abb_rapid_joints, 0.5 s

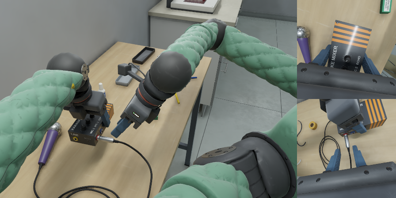R joints 98 -16 -71 118 -110 90 84, 307 414 169, 27 52 -81, 78 -61 -14, 33. L joints 44 120 -31 141 -60 67 -9, 413 463 123, 22 -20 -96, -62 -79 2, 75. Torso joints 486. Camera -130 523 605, 73 -31 -61, -40 -92 0
T_ROB_R: MoveAbsJ [97.7,-15.6,-71.1,118.3,-109.7,89.6,84.1], vmax, fine, tool0;
T_ROB_R: g_MoveTo 33.0;
T_ROB_L: MoveAbsJ [43.8,120.5,-30.9,140.5,-60.0,67.1,-8.8], vmax, fine, tool0;
T_ROB_L: g_MoveTo 75.3;
Set_torso [486.5];

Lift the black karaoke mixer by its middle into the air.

T_ROB_R: MoveAbsJ [97.0,-15.8,-72.6,117.1,-111.0,88.5,83.3], vmax, fine, tool0;
T_ROB_L: MoveAbsJ [43.9,120.6,-30.8,140.4,-59.8,67.3,-9.0], vmax, fine, tool0;
T_ROB_L: g_MoveTo 65.3;
